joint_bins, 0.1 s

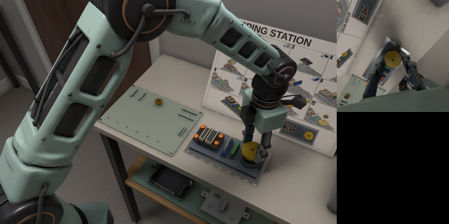R joints 54 40 -11 95 10 45 5, 279 -465 74, 0 0 -100, -96 -27 0, 53. Torso joints 334. Base. Camera -205 -255 775, 67 1 -74, -5 -100 -6

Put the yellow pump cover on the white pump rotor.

128 128 128 128 128 128 130 84 128 128 128 128
